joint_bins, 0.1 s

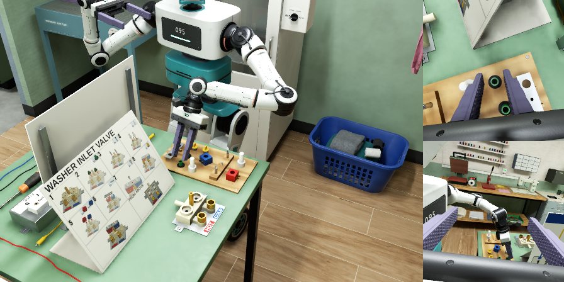R joints 45 34 5 128 -60 80 -12, 306 -82 429, -2 99 -12, 100 3 3, 128. L joints 49 59 -56 128 -130 87 61, 459 251 51, 44 1 -90, 2 -100 0, 36. Torso joints 378. Base. Camera 1347 1070 992, -64 -49 -59, -61 79 0

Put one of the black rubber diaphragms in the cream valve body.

128 128 128 128 128 128 128 255 127 128 128 127 127 127 128 72 128 128 128 128
